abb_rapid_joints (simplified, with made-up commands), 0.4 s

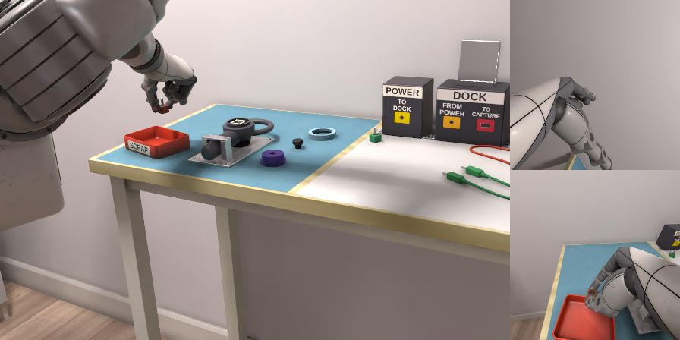R joints 117 22 -93 116 -125 64 -28, 446 189 891, 4 53 -85, 100 -8 -1, 5, tips 16 35 134, 17 63 135, 7 49 67, -11 47 60. L joints -11 43 73 126 -100 70 -89, 386 531 1107, 84 -54 4, -54 -83 17, 104, tips 9 10 133, 25 -112 135, 6 -113 135, -11 -113 131. Torso joints 567. Base. Camera -121 -846 1185, 56 75 -36, 78 -62 -7
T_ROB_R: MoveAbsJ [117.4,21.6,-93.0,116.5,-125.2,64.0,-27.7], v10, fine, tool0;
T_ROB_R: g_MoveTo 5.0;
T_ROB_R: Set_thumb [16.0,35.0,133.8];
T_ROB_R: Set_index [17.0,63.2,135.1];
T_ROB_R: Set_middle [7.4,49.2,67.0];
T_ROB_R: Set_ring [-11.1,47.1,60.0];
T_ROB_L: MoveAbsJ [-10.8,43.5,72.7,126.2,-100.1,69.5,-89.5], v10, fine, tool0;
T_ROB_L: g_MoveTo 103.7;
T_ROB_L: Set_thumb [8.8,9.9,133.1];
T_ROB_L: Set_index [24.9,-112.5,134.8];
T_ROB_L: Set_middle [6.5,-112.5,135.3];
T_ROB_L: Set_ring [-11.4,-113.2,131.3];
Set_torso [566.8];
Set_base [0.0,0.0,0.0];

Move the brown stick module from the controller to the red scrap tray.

T_ROB_R: MoveAbsJ [115.9,14.3,-92.8,114.7,-127.6,68.7,-22.4], v150, fine, tool0;
T_ROB_R: g_MoveTo 0.0;
T_ROB_R: Set_thumb [16.0,42.6,131.4];
T_ROB_R: Set_index [18.1,55.1,132.7];
T_ROB_R: Set_middle [7.3,48.6,66.3];
T_ROB_L: MoveAbsJ [-10.8,43.5,72.7,126.3,-100.1,69.5,-89.5], v10, fine, tool0;
Set_base [0.0,-0.1,0.0];
